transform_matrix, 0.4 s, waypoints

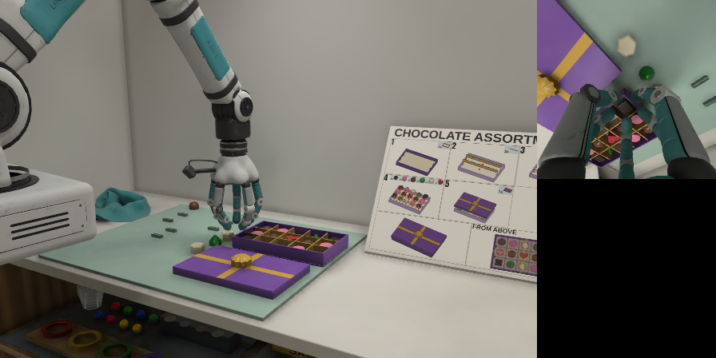R 584 44 72, 0 0 -100, 100 6 0, 37, tips 0 -26 146, 25 -8 147, 16 21 147, -15 21 146, -25 -8 146. Base. Camera -185 -714 401, 74 64 -21, 65 -76 -1
matrix: -0.062 0.998 -0.004 0.584 0.998 0.062 -0.003 0.044 -0.003 -0.004 -1.000 0.072; gripper: 0.037; thumb: 0.000 -0.026 0.146; index: 0.025 -0.008 0.147; middle: 0.016 0.021 0.147; ring: -0.015 0.021 0.146; little: -0.025 -0.008 0.146
base: 0.000 0.000 0.000

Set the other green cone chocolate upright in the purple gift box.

matrix: 0.066 0.998 -0.002 0.570 0.998 -0.066 0.000 0.098 0.000 -0.002 -1.000 0.071; gripper: 0.038; thumb: 0.000 -0.027 0.147; ring: -0.016 0.022 0.147; little: -0.026 -0.009 0.146
